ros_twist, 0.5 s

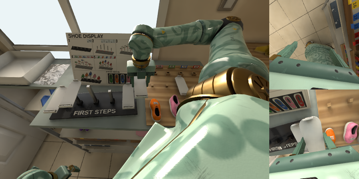R 345 -334 947, 1 -2 -100, -74 -67 1, 57. L 376 166 661, 0 0 -100, 0 -100 0, 110. Base. Head -50 49. Camera 146 -60 1298, 42 -50 -76, -76 -65 0

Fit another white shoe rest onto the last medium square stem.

right_twist: {linear: {x: 0.147, y: 0.166, z: 0.034}, angular: {x: 0.00, y: 0.01, z: 0.04}}
right_gripper: {position: 0.047}
left_twist: {linear: {x: 0.000, y: 0.000, z: 0.000}, angular: {x: 0.00, y: 0.00, z: 0.00}}
left_gripper: {position: 0.110}
cmd_vel: {linear: {x: 0.000, y: 0.000}, angular: {z: 0.000}}
head: {pan: 0.00, tilt: 0.00}
